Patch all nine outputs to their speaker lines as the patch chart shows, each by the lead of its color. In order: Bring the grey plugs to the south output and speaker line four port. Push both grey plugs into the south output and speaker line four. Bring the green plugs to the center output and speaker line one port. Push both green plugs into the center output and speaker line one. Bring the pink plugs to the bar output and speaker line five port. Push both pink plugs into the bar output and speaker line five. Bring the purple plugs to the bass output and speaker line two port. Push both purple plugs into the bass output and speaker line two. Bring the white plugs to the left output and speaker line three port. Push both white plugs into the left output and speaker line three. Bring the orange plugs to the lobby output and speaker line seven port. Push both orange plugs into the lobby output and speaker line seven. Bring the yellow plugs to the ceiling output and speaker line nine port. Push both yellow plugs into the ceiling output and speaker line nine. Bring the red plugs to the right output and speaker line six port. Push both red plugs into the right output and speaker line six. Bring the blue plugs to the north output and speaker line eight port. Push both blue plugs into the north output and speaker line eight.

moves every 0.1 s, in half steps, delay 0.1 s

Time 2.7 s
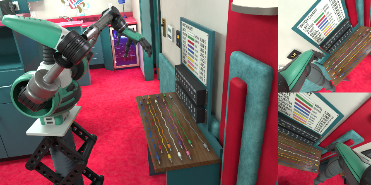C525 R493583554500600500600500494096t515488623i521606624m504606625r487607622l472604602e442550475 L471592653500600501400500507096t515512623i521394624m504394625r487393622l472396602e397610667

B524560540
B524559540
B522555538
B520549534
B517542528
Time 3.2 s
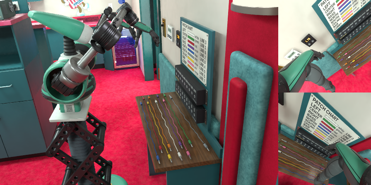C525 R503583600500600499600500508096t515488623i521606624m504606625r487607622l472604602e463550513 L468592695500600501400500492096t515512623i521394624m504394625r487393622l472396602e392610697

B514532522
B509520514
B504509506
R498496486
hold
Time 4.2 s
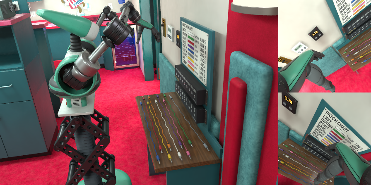C525 R504583614500600500599500513096t515488623i521606624m504606625r487607622l472604602e469550526 L465592707500600501401500488096t515512623i521394624m504394625r487393622l472396602e389610706

Li496500500m500547485r500538496l502520507
Li495500500m501555465r502563471l505552498
Lm502543453r502555450l507563471
Li498500500m502518464r502528451l505542452
Lr501505472
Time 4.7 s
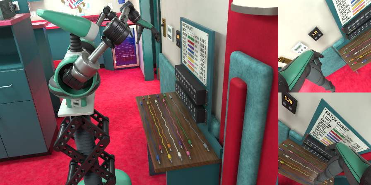C525 R504583613500600500599500513096t515488623i521606624m504606625r487607622l472604602e469550526 L465592706500600501401500488072t515512623i516396624m506455580r489460577l479462579e389610706

Lm501501494l500500482
Lm500501498r500499497
Rm500499500 Lr500500498l501500498
Ri498500500m500485500r500492501l500499501
Ri496500500m500453485r500462496l502480507
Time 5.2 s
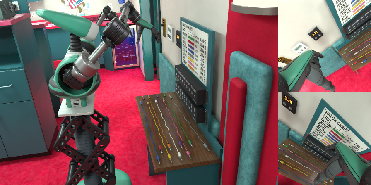C525 R504583613500600500599500513096t515488623i521606624m504603625r487605622l472604602e469550526 L465592706500600501401500488072t515512623i516395624m506457574r490460566l479461560e389610706

Ri495500500m501445465r502437471l505448498
Rm502457453r502446450l507437471
Ri498500500m502481464r502472451l505458452
Rr501495472
Rm501499494l501500484
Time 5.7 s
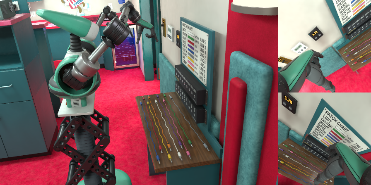C525 R504583613500600500599500513071t515488623i516605624m506544576r490540569l478538565e469550526 L465592706500600501401500488072t515512623i516395624m506457574r490460566l479461560e389610706

Rm500500498r500501497l501500498
R500502497t500505501i500495501r500500498l500500497 L502502499t500495501i500505501
R502506493t500511501i500489501 L503506495t500489501i500511501
R502506493t500512501i500489501 L505506493t500489501i500511501
Rt500513500i500488500 Lt500487500i500512500
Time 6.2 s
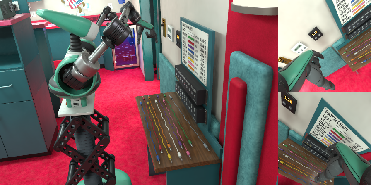C525 R504583612500600500599500513057t515497624i516595625m506544575r490540566l478539560e469550525 L465593706500600501401500488057t515503624i516405625m506457574r490460566l479461560e389610706

Rt500512500i500487500 Lt500487500i500513500
Rt500513500i500487500 Lt500487500i500513500
Rt500514500i500487500 Lt500487500i500513500
Rt500512500i500488500 Lt500488500i500512500
Rt500510500i500488500 Lt500490500i500512500
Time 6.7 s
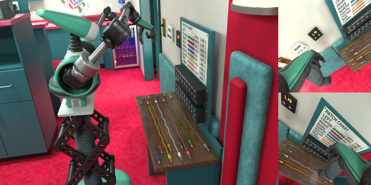C525 R504584612500600500599500513028t515517624i516576625m506544575r490540566l478539559e469550525 L466593706500600501401500488029t515484624i516424625m506457574r490460566l479461560e389610706

Rt500509500i500490500 Lt500491500i500510500
Rt500508500i499496500 Lt500491500i500504500
Rt500503500i499497500 L500502500t500498500i499503500
Rt500503500 L504504502t500497500i499502500
Rt500503499i500495499m500500499 L511508501503500500500t500497499i500505499l500500499
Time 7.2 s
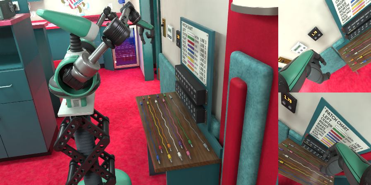C525 R504584612500600500599500513014t515526624i515567625m506543574r490540566l478539559e469550525 L466593706500600501401500488015t515475624i515433625m506457574r490460566l479461560e389611706

Rt500501500i500499500m501500500 L518514500504498502500t500499500i500501500
Rt500503499i501496499m500500499 L524522500504498502500t500497499i500503499e508506501
Rt500508498i501492498m500500498r500501498l501500498 L530526501506498500500t500492498i501508498m500500498r500499498l500500498e513512500
Rt500501500i500499500m499500500r500501500l501500500 L534530502508498501500t499500500i499500500m500499500r500500501l500500501e513508500
Rt500503500i500498500m500500499r500500499l501500499 L540536500511500501500t500497500i500502500m500500499r500500499l501500500e506506500
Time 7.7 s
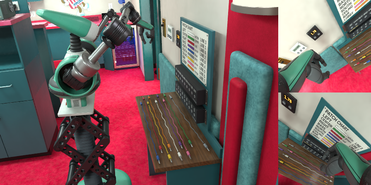C525 R504583612500600500599500513004t515532623i516560624m506543573r490541565l479539558e469549524 L473599706498600506401499486005t515468623i516440624m506457573r490460565l478461558e391612706

Rt500495501i499506501m500500502r500500501l500500501 L544544499511500501500t500504501i499495501m500500501r500500501l500500501e508508501
Rt500497501i499504501 L547546496514500501500i500497501e518510500
Rr500500501 L550548494516502500500t500503501e516510500
L551554488516504500500e513512500
L551558485518506500500e520514499
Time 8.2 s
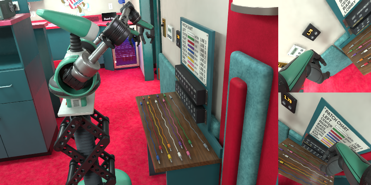C525 R504584612500600500599500513011t515528624i515566626m506543574r490540566l478539559e469550525 L485612706497598519401499488012t515472624i515435626m506457574r490460566l478461559e395614706

L552558481520510499500e520514499
L553560476520512499500e517512498
L550562470521514497500e517512498
L548560464522516494500e520516496
L546562458520518496500e519516497
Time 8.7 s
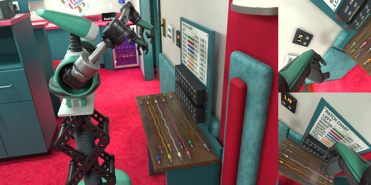C525 R504584612500600500599500513012t515528624i515566626m506543574r490540566l478539559e469550525 L499629700501593538400501499012t515472625i515435626m506457574r490460566l478461559e400616706

L545558454522522494500e519512497
L539560448522524494500e519510497
L534558444519526494500e516512497
L530556440519528494500e516510497
L525554437518528493500e516506497
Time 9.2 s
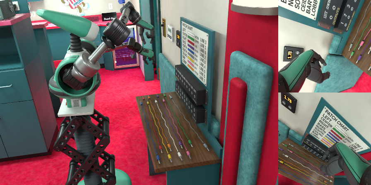C525 R504584612500600500599500513012t515528624i515566626m506543574r490540566l478539559e469550525 L509644687514584553402503521012t515472625i515435626m506457574r490460566l478461559e405618705

L518550435516528494500e513502500
L510550436515528495500e511504498
L506546437512528495500e510500499
L502542438510528496500e508498501
L498538443510528496500e508496501
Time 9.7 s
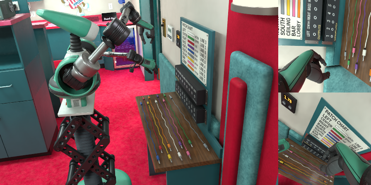C525 R504584612500600500599500513012t515528624i515566626m506543574r490540566l478539559e469550525 L513657671531575558411502545012t515472625i515435626m506457574r490460566l478461559e409620705

L495534446509526495500e507498499
L492532451507522496500e506498500
L492528457506520498500e506498500
L491522463504518499500e507498499
L491518468502514499500e503500500
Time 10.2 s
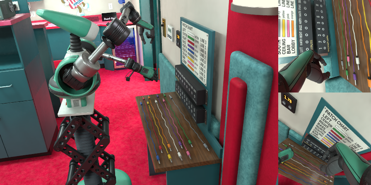C525 R504584612500600500599500513012t515528624i515566626m506543574r490540566l478539559e469550525 L512665658545570556422500562012t515472625i515435626m506457574r490460566l478461559e411619705

L493514477502512499500
L494510484502508499500
L495506491500504500500
hold
L500500500
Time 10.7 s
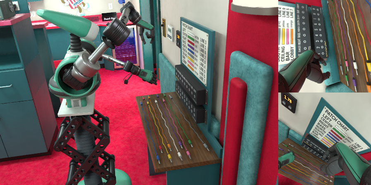C525 R504583612500600500599500513012t515528624i515566626m506543574r490540566l478539559e469550525 L510667655548570553426500567012t515472625i515435626m506457574r490460566l478461559e411620704

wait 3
R498502501501500502500
R495508507508500506500
R491516513515498514500
R486524520523498520500
R481530527530498529500
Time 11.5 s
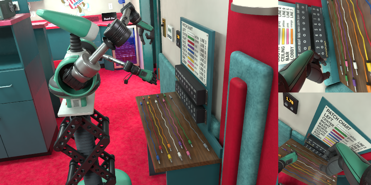C525 R502586615493599507599506514011t515528624i515566626m506543574r490540566l478539559e472553523 L510667655548570553426500567012t515472625i515435626m506457574r490460566l478461559e411620704

R473530534538500538500e527538476
R467526539545502546500e528544471
R462520541551506553500e532556467
R459510538556510562500e533566461
R462494533560516572500
